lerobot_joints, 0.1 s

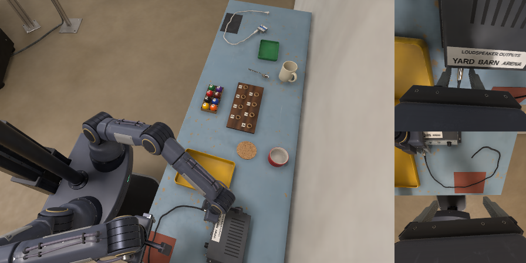R joints -6 11 17 90 -22 88 25, 408 -178 301, 0 0 -100, 0 -100 0, 110. L joints -20 71 0 47 -13 79 21, 578 -11 41, -20 -5 -98, -8 -99 6, 42. Torso joints 453. Camera 589 -181 1085, -12 46 -88, 98 21 -2
{"right_j1.pos": -5.7, "right_j2.pos": 10.9, "right_j3.pos": 16.9, "right_j4.pos": 90.1, "right_j5.pos": -21.6, "right_j6.pos": 87.7, "right_j7.pos": 24.9, "right_grip.pos": 100, "left_j1.pos": -19.7, "left_j2.pos": 70.8, "left_j3.pos": 0.4, "left_j4.pos": 47.0, "left_j5.pos": -12.6, "left_j6.pos": 79.4, "left_j7.pos": 21.2, "left_grip.pos": 38, "t1.pos": 452.6}

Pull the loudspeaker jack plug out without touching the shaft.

{"right_j1.pos": -5.7, "right_j2.pos": 10.9, "right_j3.pos": 16.9, "right_j4.pos": 90.1, "right_j5.pos": -21.6, "right_j6.pos": 87.7, "right_j7.pos": 24.9, "right_grip.pos": 100, "left_j1.pos": -19.8, "left_j2.pos": 70.8, "left_j3.pos": 0.4, "left_j4.pos": 46.9, "left_j5.pos": -12.6, "left_j6.pos": 79.5, "left_j7.pos": 21.2, "left_grip.pos": 2, "t1.pos": 452.6}
